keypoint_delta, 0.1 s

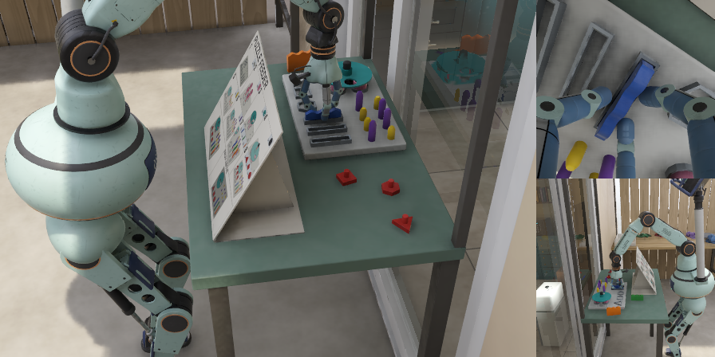R 106 928 1410, 0 99 -10, -13 10 99, 30, tips 0 -23 147, 20 12 146, -20 12 146. Base. Camera 978, -2 63 78, 100 3 0

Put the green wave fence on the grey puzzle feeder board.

R497482503502499497501500506t500499500i501500500m499501501 B500500500
